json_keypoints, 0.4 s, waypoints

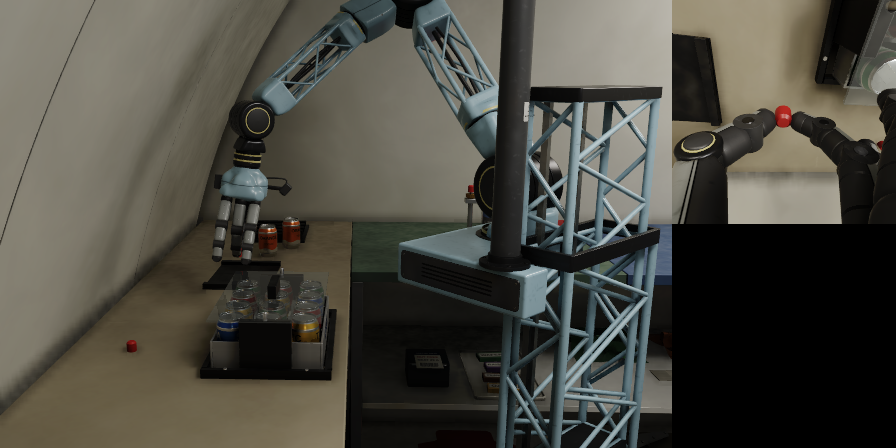R 499 398 988, 4 13 -99, -76 65 6, 13, tips 0 -20 175, 30 99 175, 0 16 177, -30 94 177. Base. Camera -753 1198 1362, 74 -64 -22, -65 -76 0
{"arm": {"points": [495.1, 382.6, 1107.0, 511.8, 387.7, 987.1, 486.8, 409.1, 989.1], "thumb": [0.0, -20.0, 175.3], "index": [30.3, 98.7, 175.0], "middle": [0.0, 16.2, 177.4], "ring": [-30.3, 94.3, 176.5]}, "base": [0.0, 0.0, 0.000]}

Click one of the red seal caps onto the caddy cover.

{"arm": {"points": [399.0, 366.7, 1115.4, 408.0, 376.7, 995.7, 393.2, 390.1, 997.4], "thumb": [0.0, -13.3, 173.1], "index": [30.3, 98.9, 175.0], "middle": [0.0, 6.1, 173.7], "ring": [-30.3, 94.8, 176.2]}}
